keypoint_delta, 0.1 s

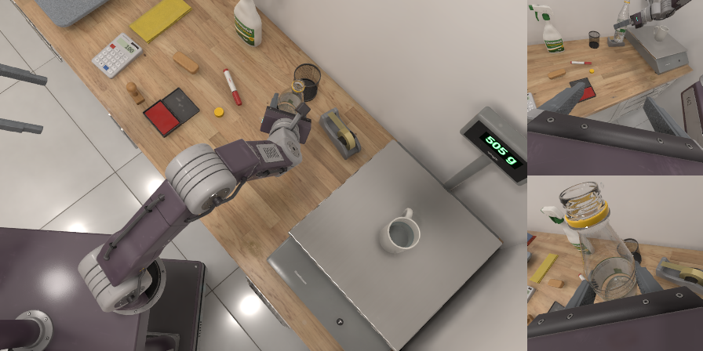R 67 1008 526, 10 60 80, 96 16 -24, 60. L -497 865 447, 79 61 6, 8 -2 -100, 110. Camera 1246, 0 95 31, 100 0 0

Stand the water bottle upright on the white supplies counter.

R477508521500504494486487515 L500500500500500500500500500
